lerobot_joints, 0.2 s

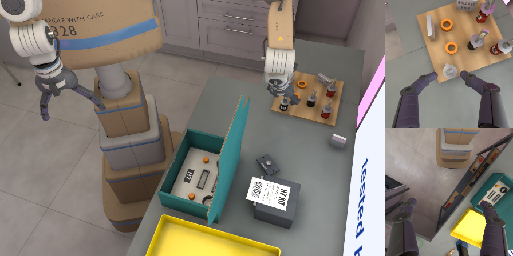R joints 119 0 -95 92 -84 29 92, 343 -51 337, 0 0 -100, 0 100 0, 126, tips 0 -74 146, 0 74 147. L joints 90 68 -132 90 -71 -11 -26, 214 603 71, -28 33 -90, 77 64 0, 45, tips 0 31 146, 0 -31 147. Torso joints 607. Base. Camera 950 209 985, -60 4 -80, 17 98 -7
{"right_j1.pos": 119.5, "right_j2.pos": 0.2, "right_j3.pos": -95.3, "right_j4.pos": 92.0, "right_j5.pos": -83.7, "right_j6.pos": 29.0, "right_j7.pos": 92.0, "right_grip.pos": 100, "right_thumb_x.pos": 0.0, "right_thumb_y.pos": -74.4, "right_thumb_z.pos": 146.1, "right_index_x.pos": 0.0, "right_index_y.pos": 73.6, "right_index_z.pos": 146.7, "left_j1.pos": 90.5, "left_j2.pos": 67.6, "left_j3.pos": -131.6, "left_j4.pos": 89.6, "left_j5.pos": -71.2, "left_j6.pos": -11.3, "left_j7.pos": -25.7, "left_grip.pos": 36, "left_thumb_x.pos": 0.0, "left_thumb_y.pos": 30.9, "left_thumb_z.pos": 146.2, "left_index_x.pos": 0.0, "left_index_y.pos": -30.6, "left_index_z.pos": 146.6, "t1.pos": 607.3, "forward.pos": 0.0, "left.pos": 0.0, "turn_left.pos": 0.0}

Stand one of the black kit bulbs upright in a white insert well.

{"right_j1.pos": 119.3, "right_j2.pos": 0.2, "right_j3.pos": -95.4, "right_j4.pos": 92.0, "right_j5.pos": -83.6, "right_j6.pos": 28.8, "right_j7.pos": 92.1, "right_grip.pos": 100, "right_thumb_x.pos": 0.0, "right_thumb_y.pos": -74.4, "right_thumb_z.pos": 146.1, "right_index_x.pos": 0.0, "right_index_y.pos": 73.6, "right_index_z.pos": 146.7, "left_j1.pos": 82.6, "left_j2.pos": 67.2, "left_j3.pos": -126.2, "left_j4.pos": 85.8, "left_j5.pos": -68.6, "left_j6.pos": -12.7, "left_j7.pos": -27.8, "left_grip.pos": 36, "left_thumb_x.pos": 0.0, "left_thumb_y.pos": 31.2, "left_thumb_z.pos": 145.6, "left_index_x.pos": 0.0, "left_index_y.pos": -30.9, "left_index_z.pos": 146.7, "t1.pos": 609.1, "forward.pos": -0.1, "left.pos": 0.2, "turn_left.pos": 0.0}
